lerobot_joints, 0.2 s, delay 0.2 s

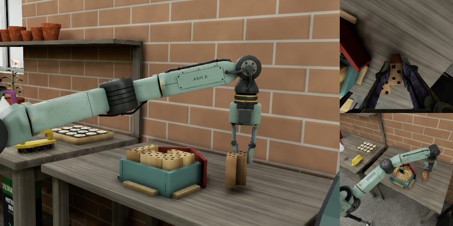R joints 4 102 82 45 -93 -103 96, 825 -308 104, 0 0 -100, 55 -83 0, 27. Torso joints 618. Base. Camera -19 -880 360, 69 71 -14, 72 -69 3
{"j1.pos": 4.4, "j2.pos": 101.7, "j3.pos": 82.4, "j4.pos": 44.8, "j5.pos": -92.8, "j6.pos": -103.5, "j7.pos": 96.3, "grip.pos": 22, "t1.pos": 617.8, "forward.pos": 0.0, "left.pos": 0.0, "turn_left.pos": 0.0}

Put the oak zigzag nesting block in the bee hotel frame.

{"j1.pos": -3.4, "j2.pos": 107.2, "j3.pos": 78.8, "j4.pos": 53.0, "j5.pos": -97.5, "j6.pos": -109.1, "j7.pos": 81.4, "grip.pos": 15, "t1.pos": 618.4, "forward.pos": -0.1, "left.pos": 0.1, "turn_left.pos": 0.0}
